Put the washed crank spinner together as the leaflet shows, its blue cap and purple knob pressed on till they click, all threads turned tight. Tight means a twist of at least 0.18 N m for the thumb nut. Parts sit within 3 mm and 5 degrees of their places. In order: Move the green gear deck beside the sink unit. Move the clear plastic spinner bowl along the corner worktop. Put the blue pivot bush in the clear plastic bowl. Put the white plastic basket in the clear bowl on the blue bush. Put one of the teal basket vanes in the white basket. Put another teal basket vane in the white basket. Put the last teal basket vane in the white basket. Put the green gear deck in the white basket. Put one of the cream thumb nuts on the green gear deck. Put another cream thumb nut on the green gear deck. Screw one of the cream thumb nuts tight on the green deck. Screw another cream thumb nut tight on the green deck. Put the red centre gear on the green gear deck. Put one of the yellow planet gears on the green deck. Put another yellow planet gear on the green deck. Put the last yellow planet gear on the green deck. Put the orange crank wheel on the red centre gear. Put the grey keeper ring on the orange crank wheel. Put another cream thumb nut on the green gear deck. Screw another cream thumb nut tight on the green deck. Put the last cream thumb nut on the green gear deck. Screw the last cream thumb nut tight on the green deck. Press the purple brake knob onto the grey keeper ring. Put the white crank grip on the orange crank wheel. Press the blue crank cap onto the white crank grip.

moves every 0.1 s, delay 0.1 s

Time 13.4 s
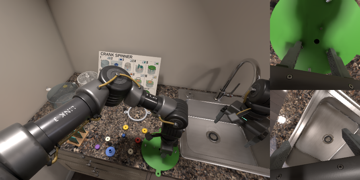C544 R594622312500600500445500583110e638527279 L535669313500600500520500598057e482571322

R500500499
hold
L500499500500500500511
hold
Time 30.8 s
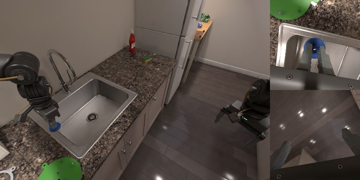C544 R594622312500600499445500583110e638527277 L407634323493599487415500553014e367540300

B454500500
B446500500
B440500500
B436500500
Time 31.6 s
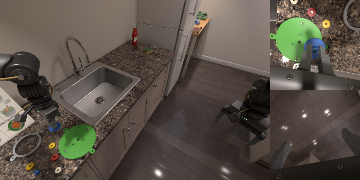C544 R594622312500600500445500583110e638527279 L408634324493599488415500553014e367540302

B451500500
B460500500
L500501502 B472500500
B484500500
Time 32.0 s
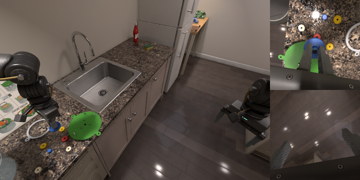C544 R594622313500600500445500583110e638527280 L408633324493599488415500553014e367540303

B494500501
B500500509
B501500522
B500500536
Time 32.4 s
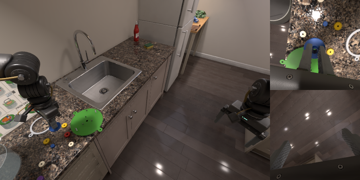C544 R594622312500600500445500583110e638527279 L407634324493599488415500553014e367540302

R497498498 L497500497 B500500548
B500500558
R498499500 L498500499 B500500567
L499500500 B500500571
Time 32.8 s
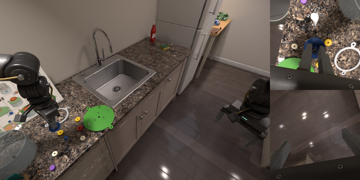C544 R594622312500600500445500583110e638527279 L407634324493599488415500553014e367540302

R500501502 B500500574
B500500574
B500500571
B500500568
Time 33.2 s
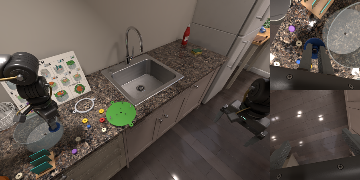C544 R594622313500600500445500583110e638527279 L407634323493599488415500553014e366540301

B500500561
B500500551
R502500499 L502499501 B500500540
B500500527
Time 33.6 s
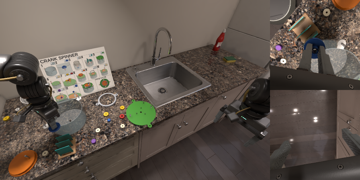C544 R594622313500600500445500583110e638527279 L407634323493599488415500553014e367540301

R502500499 B500500514
R502500499 L502500500 B505500504
R502500499 B517500500
B532500499
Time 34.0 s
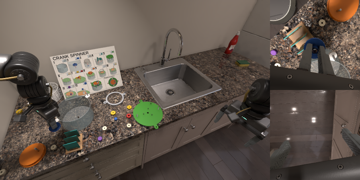C544 R594622313500600500445500583110e638527280 L408634324493599488415500553014e367540303

B545500499
B553500500
B555500500
B551500500
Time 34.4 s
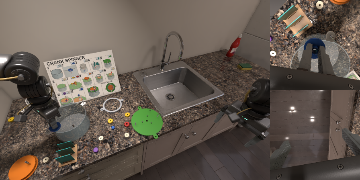C544 R594622312500600500445500583110e638527279 L408634324493599488415500553014e367540302

B540500500
B525500500
hold
hold
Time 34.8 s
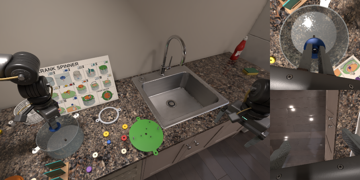C544 R594622312500600499445501583110e638527277 L407634323493599487415500553014e367540300

hold
hold
hold
hold
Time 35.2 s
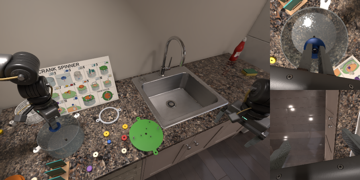C544 R594621313500600500445500583110e638527280 L408634324493599488415500553014e367540303

hold
hold
hold
hold
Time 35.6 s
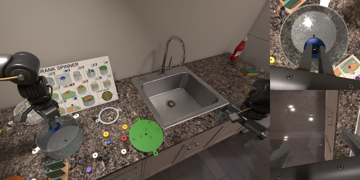C544 R594622312500600500445500583110e638527278 L408634324493599488415500553014e367540302

L500502501
L499513502
L499524502
L499529500
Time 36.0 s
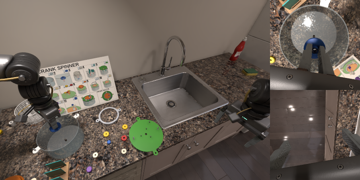C544 R594622312500600500445500583110e638527279 L407636324493599488415500553014e367541303

L499527500
L500517499
L500506500
hold
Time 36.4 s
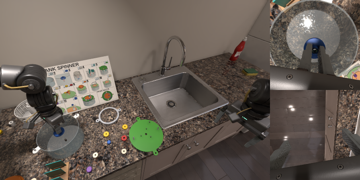C544 R594622312500600500445500583110e638527278 L407646324493599488415500553014e368547305

hold
L500515499
L500531499
L500539500e505527507
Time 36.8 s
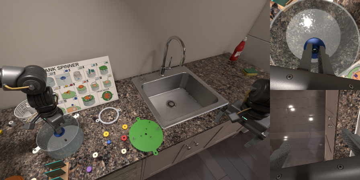C544 R594622312500600500445500583110e638527279 L407649324493599488415500553014e368549306

L500537501e504527506
L501526500
L501514499
hold
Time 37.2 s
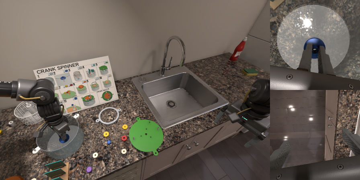C544 R594622312500600500445500583110e638527278 L407663324493599487415500553014e371559308

L500501500
hold
hold
L500503500
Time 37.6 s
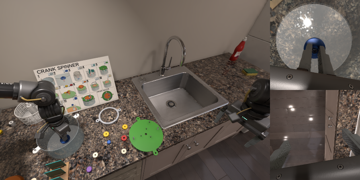C544 R594622312500600500445500583110e638527279 L407665324493599488415500553014e371559308

L500506500e499506499
L500507500e499511498
L500506500e499511498
L500504500e499503499
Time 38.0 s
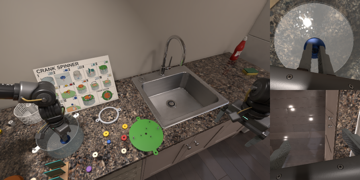C544 R594621312500600500445500583110e638527278 L407666324493599488415500553014e370562308

L500503500500500500512e500503500
hold
hold
hold
